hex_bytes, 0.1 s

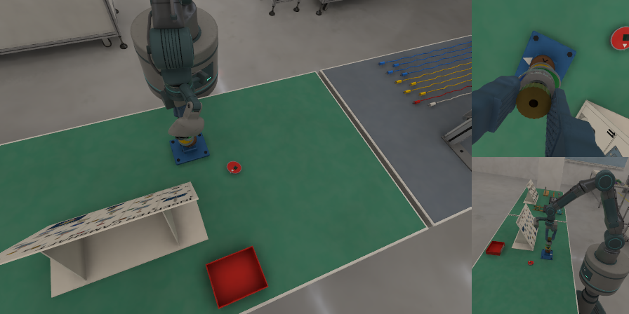R -103 571 409, -1 100 0, 49 0 -87, 33. Base. Camera 746, 6 88 47, 100 -7 0

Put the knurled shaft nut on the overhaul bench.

8307FB8007FD80152DBDA800800800
